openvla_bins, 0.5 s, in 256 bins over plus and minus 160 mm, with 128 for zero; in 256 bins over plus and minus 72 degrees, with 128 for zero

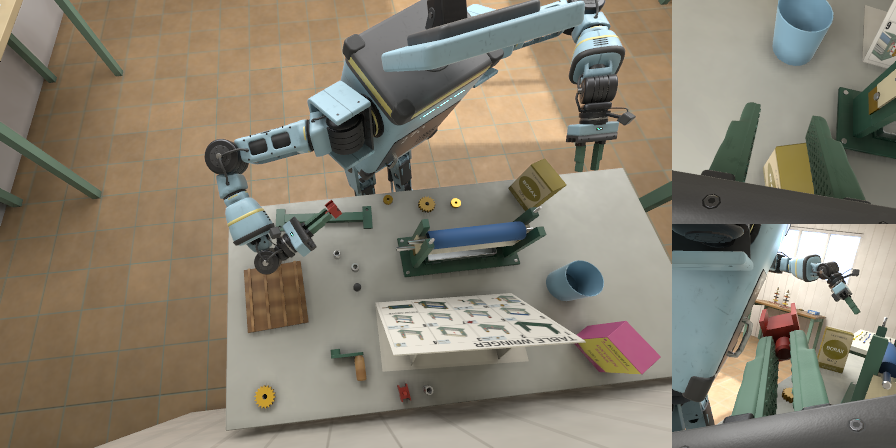R -29 -25 936, 78 -62 -1, 43 56 -71, 11. L 724 -165 953, 9 95 31, -99 11 -3, 36. Base. Camera 1962, -2 -37 -93

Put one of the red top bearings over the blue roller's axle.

164 125 111 84 159 93 17 128 128 128 128 128 128 84 128 128 128
